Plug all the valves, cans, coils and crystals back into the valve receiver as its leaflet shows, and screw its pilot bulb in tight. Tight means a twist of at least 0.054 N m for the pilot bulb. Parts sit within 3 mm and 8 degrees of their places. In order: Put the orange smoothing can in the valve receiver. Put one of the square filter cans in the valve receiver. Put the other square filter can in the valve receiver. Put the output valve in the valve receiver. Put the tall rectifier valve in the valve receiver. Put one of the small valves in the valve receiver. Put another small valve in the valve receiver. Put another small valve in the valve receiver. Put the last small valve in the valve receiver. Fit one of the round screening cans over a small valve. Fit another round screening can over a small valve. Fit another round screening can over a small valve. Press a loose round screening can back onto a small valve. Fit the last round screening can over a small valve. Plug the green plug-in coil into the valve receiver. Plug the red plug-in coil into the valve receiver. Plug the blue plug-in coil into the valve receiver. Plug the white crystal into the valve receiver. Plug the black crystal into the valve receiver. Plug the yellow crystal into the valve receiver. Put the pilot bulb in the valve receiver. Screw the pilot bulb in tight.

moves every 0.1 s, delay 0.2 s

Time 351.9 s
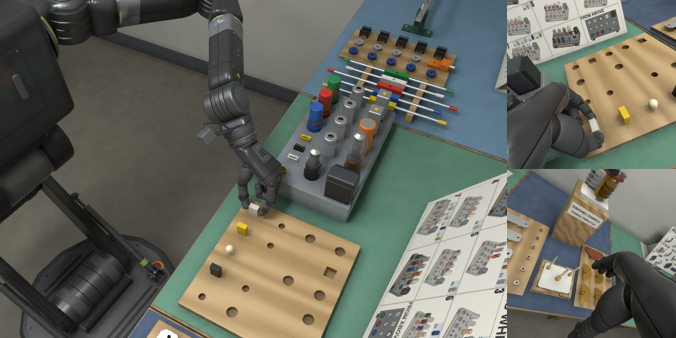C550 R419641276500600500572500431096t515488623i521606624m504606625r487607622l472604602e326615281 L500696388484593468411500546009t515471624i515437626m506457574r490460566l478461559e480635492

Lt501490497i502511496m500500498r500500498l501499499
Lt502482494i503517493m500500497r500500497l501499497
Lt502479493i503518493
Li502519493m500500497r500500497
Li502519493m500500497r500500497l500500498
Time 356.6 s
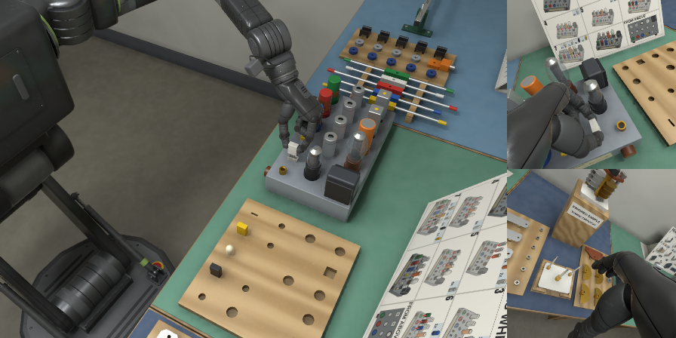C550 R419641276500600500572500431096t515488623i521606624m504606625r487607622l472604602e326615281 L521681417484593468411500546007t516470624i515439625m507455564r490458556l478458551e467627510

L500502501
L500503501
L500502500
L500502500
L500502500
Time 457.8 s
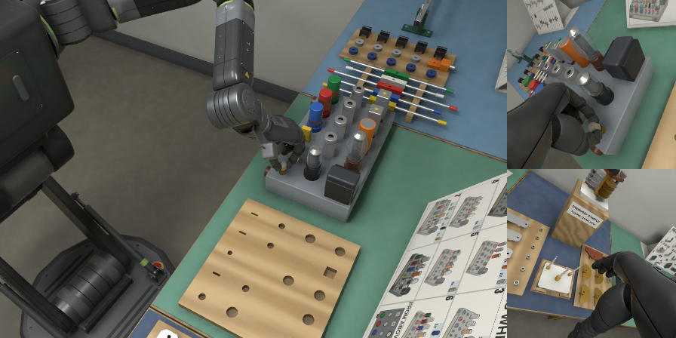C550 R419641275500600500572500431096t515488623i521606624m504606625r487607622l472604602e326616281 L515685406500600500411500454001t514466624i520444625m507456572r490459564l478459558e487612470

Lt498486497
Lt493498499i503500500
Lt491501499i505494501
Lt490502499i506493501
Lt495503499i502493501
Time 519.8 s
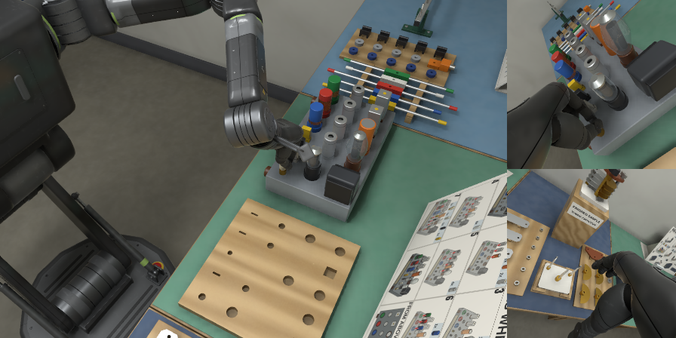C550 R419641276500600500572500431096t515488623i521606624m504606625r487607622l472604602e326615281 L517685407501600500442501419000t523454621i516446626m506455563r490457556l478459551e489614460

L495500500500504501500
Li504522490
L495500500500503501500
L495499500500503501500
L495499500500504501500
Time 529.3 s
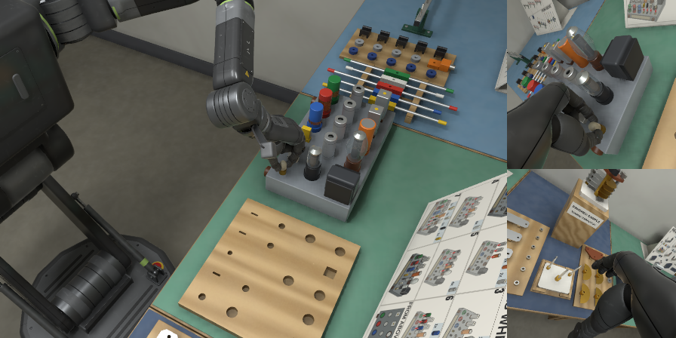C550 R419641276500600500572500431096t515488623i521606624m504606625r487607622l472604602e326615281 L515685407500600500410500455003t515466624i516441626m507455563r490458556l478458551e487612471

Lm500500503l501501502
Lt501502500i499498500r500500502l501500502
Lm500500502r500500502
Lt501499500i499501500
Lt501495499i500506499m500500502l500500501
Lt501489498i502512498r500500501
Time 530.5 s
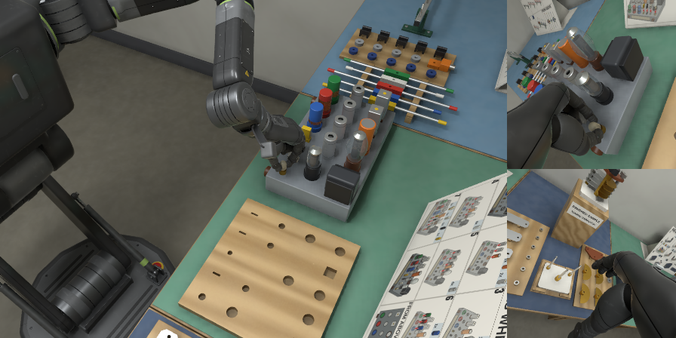C550 R419641276500600500572500431096t515488623i521606624m504606625r487607622l472604602e326615281 L515685407500600500410500456003t516466624i516441626m507455569r490459562l478459555e487612471

Lt497487497
Lt497486497i503513496
Li501513496
hold
Lt492499500i503498501
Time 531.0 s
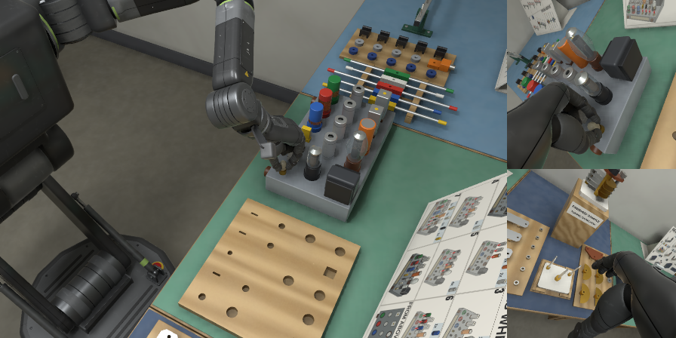C550 R419641275500600500572500431096t515488623i521606624m504606625r487607622l472604602e326615281 L515685406500600500410500456000t513463625i522446625m507455569r490459562l478459556e487612470

Lt490502500i506493502
Lt490502499i506492501
Lt497503499i502493501
Lt505506499i495493500
Lt511507500i490494500
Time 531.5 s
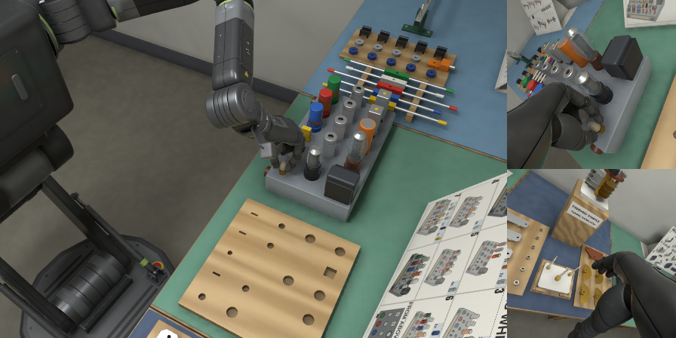C550 R419641276500600500572500431096t515488623i521606624m504606625r487607622l472604602e326615281 L515685407500600500411500455000t503464624i528444625m507455570r490459562l478459556e487612471

Lt512505500i489496500
Lt508499500i493501500
Lt504491498i498508498
Lt501486497i501514497
Lt498487497i502514497
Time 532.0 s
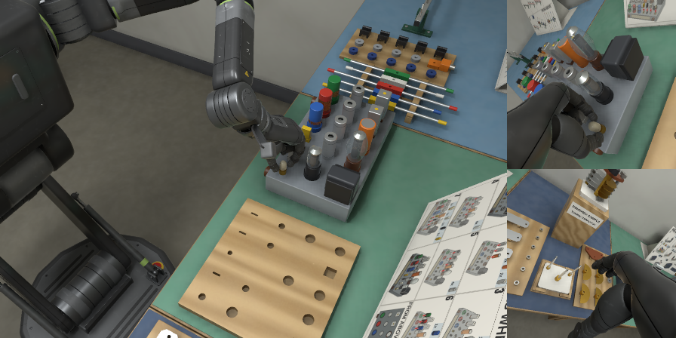C550 R419641276500600500572500431096t515488623i521606624m504606625r487607622l472604602e326615281 L515685407500600500410500455008t516470624i516438626m507455570r490459562l478459556e487612471

hold
Lt497489497i502512496
Lt498488496i503513495
Lt497487496
Li504513496
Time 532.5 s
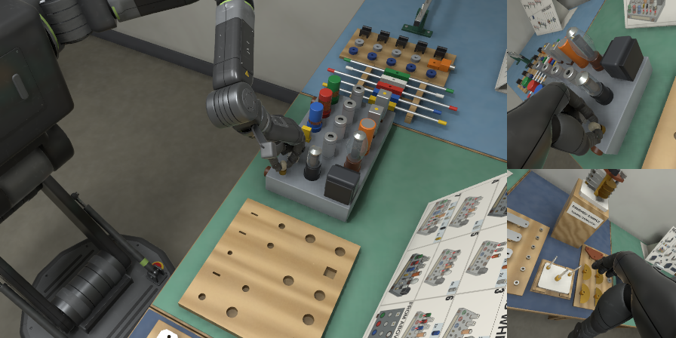C550 R419641276500600500572500431096t515488623i521606624m504606625r487607622l472604602e326615281 L515685407500600500410500455003t515466624i517442626m507455570r490459562l478459556e487612471

Lt497486497i503513496
hold
Lt498486497i500511496
Lt493498500i503499501
Lt491501500i505494502
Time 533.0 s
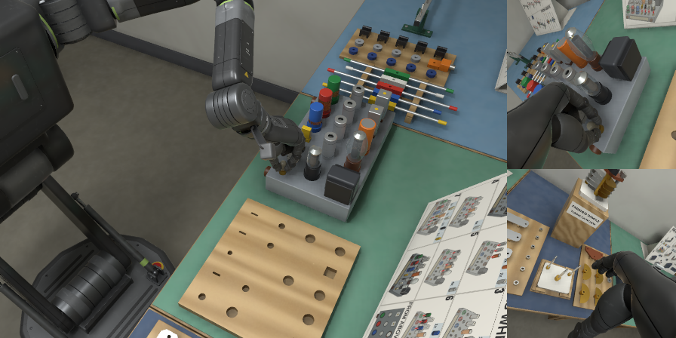C550 R419641275500600500572500431096t515488623i521606624m504606625r487607622l472604602e326615281 L515685406500600500410499456000t513462624i522450624m507455570r490459562l478459556e487612470

Lt490502499i506492502
Lt495502499i503494501
Lt502505499i497494500
Lt509507500i491494500
Lt512506500i488495500
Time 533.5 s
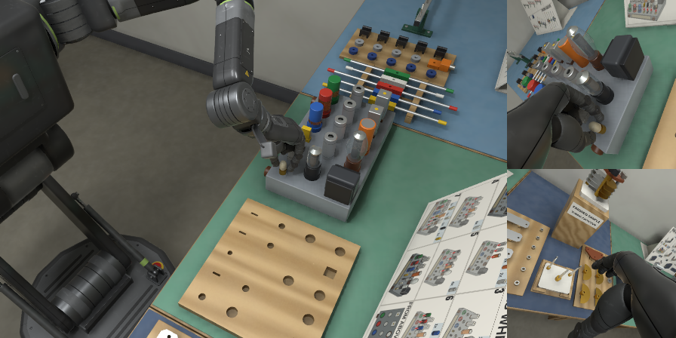C550 R419641276500600500572500431096t515488623i521606624m504606625r487607622l472604602e326615281 L515685407500600500411500455002t504466624i527442626m507455570r490459562l478459556e487612471

Lt510501500i492499500
Lt505494499i496505499
Lt502488497i500512497
Lt501486497i502514497
Lt498489497i502513496
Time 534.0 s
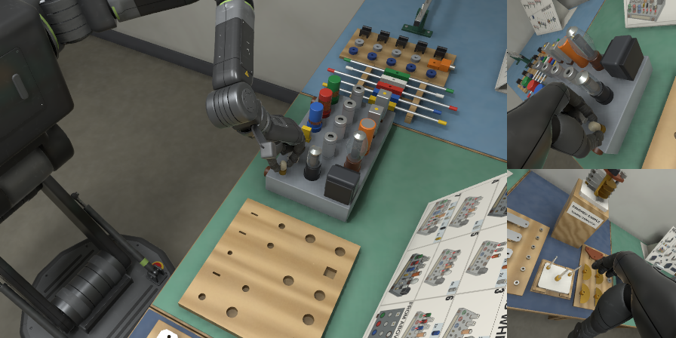C550 R419641276500600500572500431096t515488623i521606624m504606625r487607622l472604602e326615281 L515685407500600500410500455004t516467623i516441626m507455570r490459562l478459556e487612471

Lt498489497
Lt498488497i503513496
Lt498487497i504513496
Lt498487497
Lt498486497i503513496
Lt498486497i502513496
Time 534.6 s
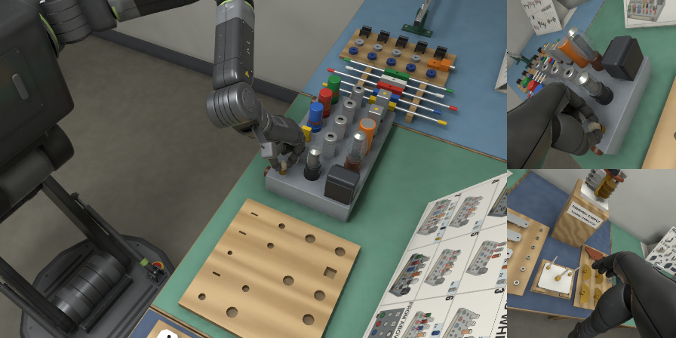C550 R419641276500600500572500431096t515488623i521606624m504606625r487607622l472604602e326615281 L515685406500600500410500456002t514465624i519442626m507455570r490459562l478459556e487612471

Lt498486497i501513496
Li499511496
Lt492499499i503496501
Lt490502499i506492502
Lt490503499i505491502
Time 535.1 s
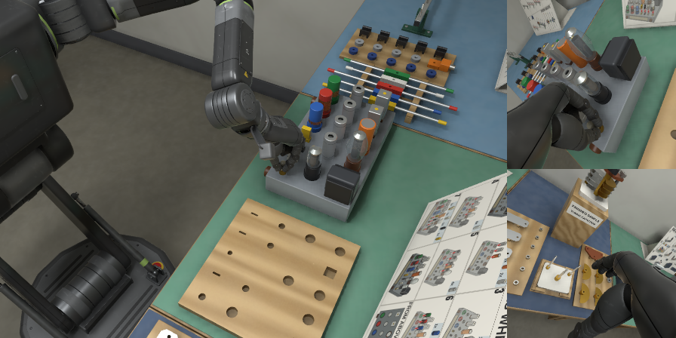C550 R419641275500600500572500431096t515488623i521606624m504606625r487607622l472604602e326615281 L515685406500600500410499456000t512462625i523452624m507455570r490459562l478459556e487612470

Lt498504499i501492501
Lt506506500i493493500
Lt512506500i489494500
Lt511503500i490497500
Lt507498499i494503499
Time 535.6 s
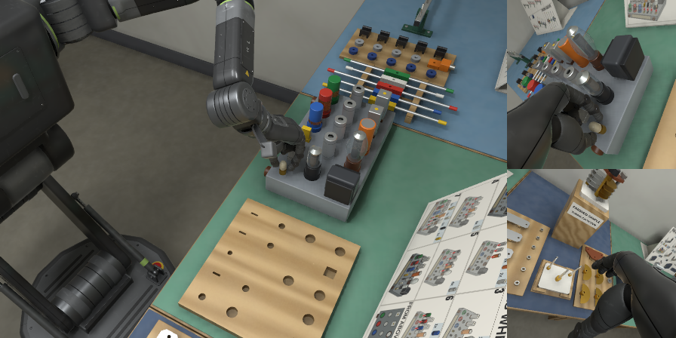C550 R419641276500600500572500431096t515488623i521606624m504606625r487607622l472604602e326615281 L515685407500600500411500455006t507468624i524440626m507455570r490459562l478459556e487612471

Lt503491498i499510498
Lt501486497i501514497
Lt498488498i502513497
Lt498489497
Lt498488497i503513496
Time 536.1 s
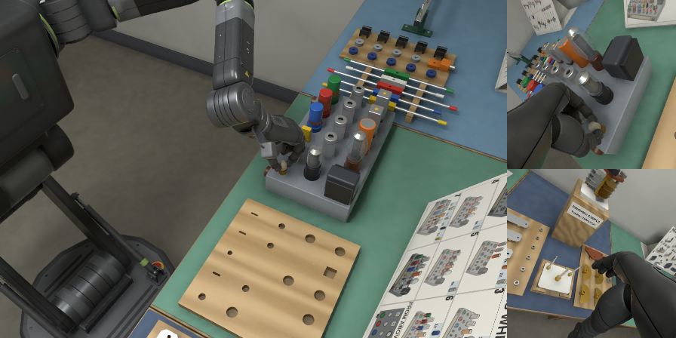C550 R419641276500600500572500431096t515488623i521606624m504606625r487607622l472604602e326615281 L515685407500600500410500455003t516466624i516441626m507455570r490459562l478459556e487612471

Lt498488496
Lt498487497i504513496
Lt497487497i503514496
Lt497486497i503513496
Li502513496
Lt498486497
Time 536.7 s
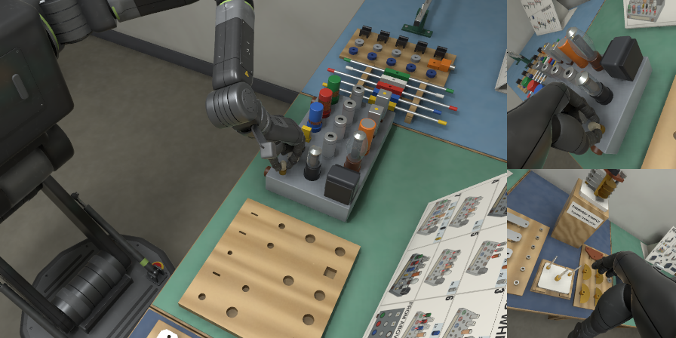C550 R419641275500600500572500431096t515488623i521606624m504606625r487607622l472604602e326615281 L515685406500600500410500456001t514465625i520443626m507455570r490459562l478459556e487612471

Lt493498499i503499500
Lt491501499i505493501
Lt490502499i506492502
Lt495503499i502493501
Lt504506500i496493500
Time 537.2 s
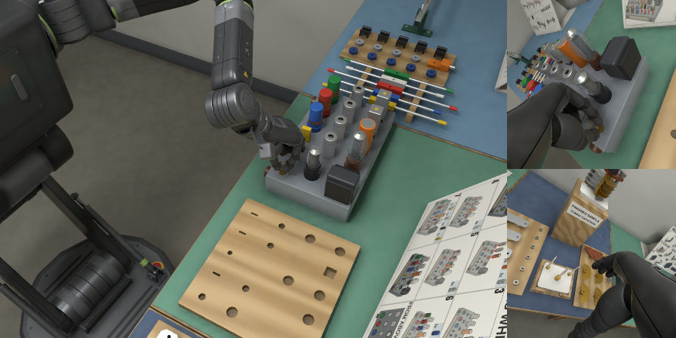C550 R419641275500600500572500431096t515488623i521606624m504606625r487607622l472604602e326615281 L515685406500600500410500456000t506464624i526446625m507455570r490459562l478459556e487612471

Lt510507500i490494500
Lt512505500i488495500
Lt508500500i492500500
Lt504493499i497507499
Lt502487497i501513497
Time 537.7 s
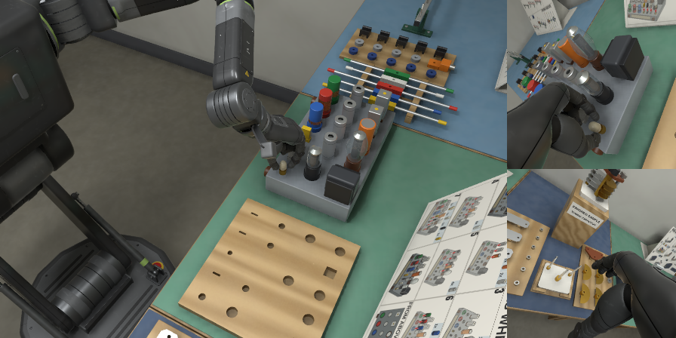C550 R419641276500600500572500431096t515488623i521606624m504606625r487607622l472604602e326615281 L515685407500600500410500455009t514470624i517437626m507455570r490459562l478459556e487612471

Lt501486497i502514497
Lt498489497
Lt498489497i503513496
Lt498488497
Li504513495
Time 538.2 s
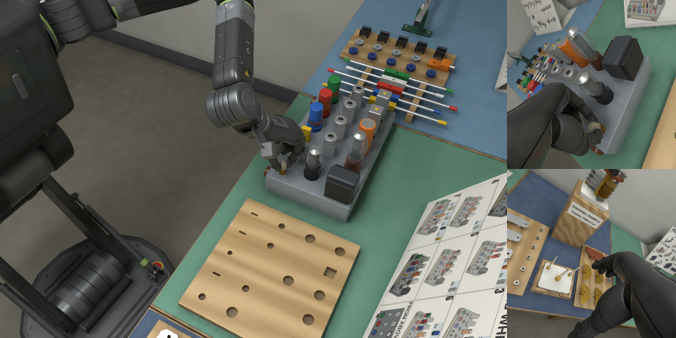C550 R419641276500600500572500431096t515488623i521606624m504606625r487607622l472604602e326615281 L515685407500600500410500455003t515466624i516441626m507455570r490459562l478459556e487612471

Lt497487497
Lt498486497i503513496
Lt498486497
Lt498486497i501513497
Li499511497
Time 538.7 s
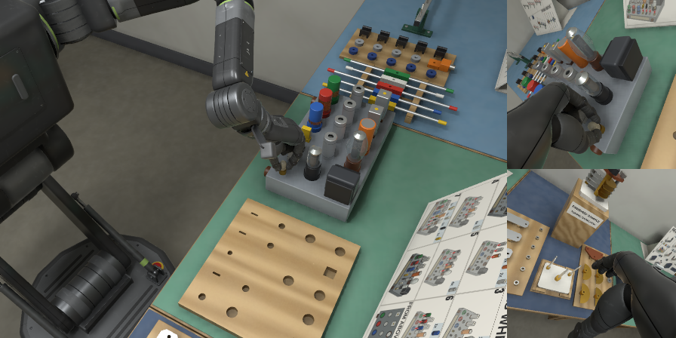C550 R419641275500600500572500431096t515488623i521606624m504606625r487607622l472604602e326615281 L515685406500600500410500456000t513464625i522446625m507455570r490459562l478459556e487612470

Lt492499499i504497500
Lt490502499i506492501
Lt491503499i506489502
Lt499505499i499491501
Lt508507500i493493501
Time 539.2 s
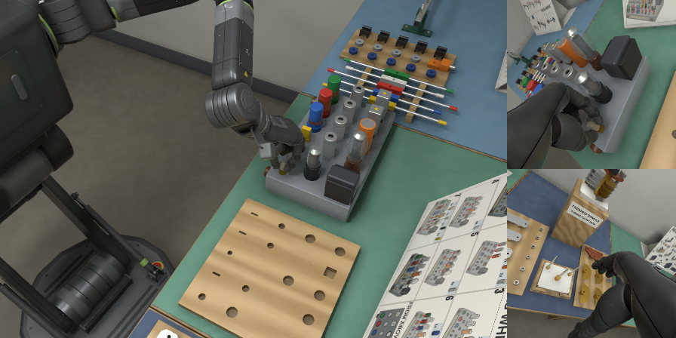C550 R419641276500600500572500431096t515488623i521606624m504606625r487607622l472604602e326615281 L515685407500600500410500455000t504464624i528445625m507455570r490459562l478459556e487612471

Lt512506500i489494500
Lt511502500i491498500
Lt506496499i495504499
Lt502489498i499511498
Lt501486497i501514497
